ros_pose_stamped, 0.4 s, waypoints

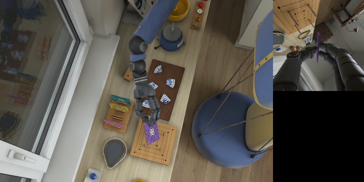R 561 233 199, -34 88 -33, -79 -8 61, 0, tips 0 -12 176, 15 10 178, -15 10 178. Camera 506 577 1625, 9 -32 -94, -99 -15 -5
pose: {position: {x: 0.5612, y: 0.2332, z: 0.1990}, orientation: {x: -0.471, y: 0.664, z: 0.563, w: 0.143}}
gripper: {position: 0.0000}
thumb: {thumb_x: 0.0000, thumb_y: -0.0118, thumb_z: 0.1760}
index: {index_x: 0.0152, index_y: 0.0103, index_z: 0.1776}
middle: {middle_x: -0.0152, middle_y: 0.0097, middle_z: 0.1782}

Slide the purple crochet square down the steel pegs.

pose: {position: {x: 0.5348, y: 0.2395, z: 0.1719}, orientation: {x: -0.234, y: 0.725, z: 0.640, w: 0.101}}
thumb: {thumb_x: 0.0000, thumb_y: -0.0030, thumb_z: 0.1718}
index: {index_x: 0.0152, index_y: 0.0038, index_z: 0.1750}
middle: {middle_x: -0.0152, middle_y: 0.0024, middle_z: 0.1746}
